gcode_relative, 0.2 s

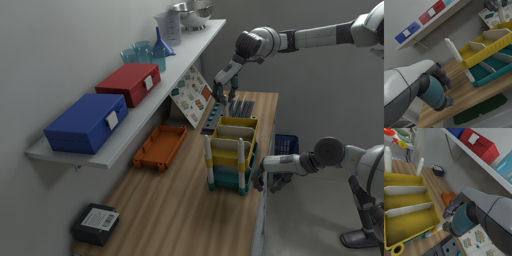R 753 -177 251, 3 -2 -100, 94 34 2, 10, tips 22 44 153, 34 72 154, 8 76 154. L 678 267 152, 27 -8 -96, -91 30 -28, 21, tips 21 -38 153, 33 -78 154, 9 -79 155. Base. Camera 870 963 883, 4 -83 -55, -99 3 -12

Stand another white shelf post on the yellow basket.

T1 G91 G1 X-0.1 Y-0.1 Z0.9 A0.0 B0.0 C0.0 S0.0
T1 M100 (thumb) -1.5 -21.8 7.4
T1 M100 (index) 2.3 9.3 4.5
T1 M100 (middle) -0.7 11.8 5.3
T2 G91 G1 X0.0 Y0.0 Z0.0 A0.0 B0.0 C0.0 S20.9
